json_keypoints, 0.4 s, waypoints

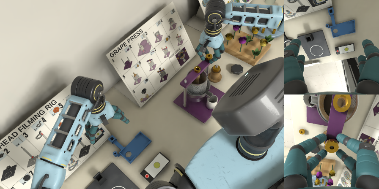R 471 -243 210, 0 0 -100, 89 45 0, 18, tips 19 -17 131, 19 17 131, -19 17 131, -19 -17 131. L 401 255 253, 0 0 -100, 0 -100 0, 112, tips 19 66 131, 19 -66 131, -19 -66 131, -19 66 131. Base. Camera -52 271 1014, 53 -20 -82, -51 -85 -13
{"right": {"points": [470.8, -243.5, 329.9, 454.1, -251.6, 209.8, 488.1, -234.7, 210.0], "thumb": [19.0, -17.0, 130.9], "index": [18.6, 17.2, 130.9], "middle": [-18.6, 16.7, 131.1], "ring": [-18.6, -17.3, 131.1]}, "left": {"points": [401.2, 254.9, 373.4, 400.8, 189.0, 253.4, 400.8, 320.7, 253.3], "thumb": [18.6, 66.1, 131.0], "index": [18.6, -66.1, 131.0], "middle": [-18.6, -66.1, 131.0], "ring": [-18.6, 66.1, 131.0]}, "base": [0.0, 0.0, 0.000]}

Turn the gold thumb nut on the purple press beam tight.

{"right": {"points": [472.7, -242.2, 329.4, 461.4, -247.5, 209.4, 482.4, -236.8, 209.3], "thumb": [19.0, -9.1, 130.9], "index": [18.6, 9.1, 130.9], "middle": [-18.6, 8.6, 131.2], "ring": [-18.6, -9.2, 131.1]}, "left": {"points": [401.0, 254.8, 373.4, 400.7, 188.9, 253.5, 400.7, 320.6, 253.4]}, "base": [0.1, 0.0, 0.000]}
